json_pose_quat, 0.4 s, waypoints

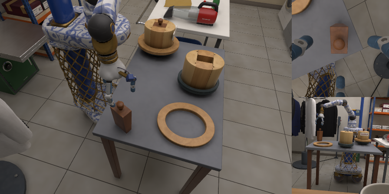R 370 -492 1014, 13 -7 -99, -83 -55 -7, 98, tips 0 -57 147, 49 28 146, -49 29 146. Base. Camera 580 -902 1540, -15 62 -77, 96 27 3
{"arm": {"position": [0.370, -0.492, 1.014], "rotation": [0.001, 0.877, -0.474, 0.073], "gripper": 0.098, "thumb": [0.000, -0.057, 0.147], "index": [0.049, 0.028, 0.146], "middle": [-0.049, 0.029, 0.146]}, "base": [0.000, 0.000, 0.000]}

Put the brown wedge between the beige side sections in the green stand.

{"arm": {"position": [0.371, -0.490, 0.971], "rotation": [0.003, 0.879, -0.472, 0.073], "gripper": 0.067, "thumb": [0.000, -0.043, 0.147], "index": [0.034, 0.019, 0.146], "middle": [-0.034, 0.020, 0.146]}}
